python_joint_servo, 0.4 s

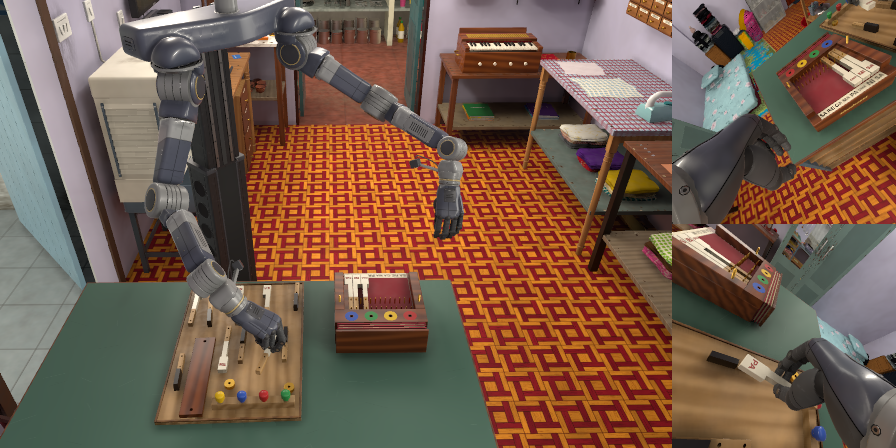R joints 57 36 -49 52 64 -55 -64, 549 -376 906, 6 3 -100, 87 48 7, 7, tips 15 35 124, 24 58 125, 7 58 125, -10 41 57, -21 40 52. L joints 23 63 -62 31 79 -62 -52, 646 197 991, -13 5 -99, -64 76 12, 20, tips 15 -29 124, 21 -64 125, 4 -64 126, -12 -65 122, -28 -67 109. Torso joints 778. Base. Camera 1282 -954 1890, -55 62 -56, 75 67 0
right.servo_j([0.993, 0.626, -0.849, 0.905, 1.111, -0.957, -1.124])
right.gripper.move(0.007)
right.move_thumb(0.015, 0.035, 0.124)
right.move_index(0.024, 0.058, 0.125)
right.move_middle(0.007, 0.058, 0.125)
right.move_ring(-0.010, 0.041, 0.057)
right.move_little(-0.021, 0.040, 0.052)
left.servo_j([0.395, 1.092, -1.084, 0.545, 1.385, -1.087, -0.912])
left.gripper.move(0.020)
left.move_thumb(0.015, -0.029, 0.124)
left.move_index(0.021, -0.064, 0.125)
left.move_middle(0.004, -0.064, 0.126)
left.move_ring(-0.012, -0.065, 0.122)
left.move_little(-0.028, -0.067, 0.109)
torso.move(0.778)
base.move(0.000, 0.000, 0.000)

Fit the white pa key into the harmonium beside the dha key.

right.servo_j([0.929, 0.590, -0.907, 1.154, 0.961, -1.015, -0.837])
right.gripper.move(0.000)
right.move_thumb(0.017, 0.048, 0.120)
right.move_index(0.023, 0.052, 0.123)
right.move_middle(0.006, 0.053, 0.123)
right.move_ring(-0.010, 0.042, 0.056)
right.move_little(-0.021, 0.041, 0.051)
left.servo_j([0.395, 1.093, -1.084, 0.545, 1.385, -1.088, -0.911])
left.move_thumb(0.015, -0.030, 0.125)
left.move_middle(0.004, -0.065, 0.125)
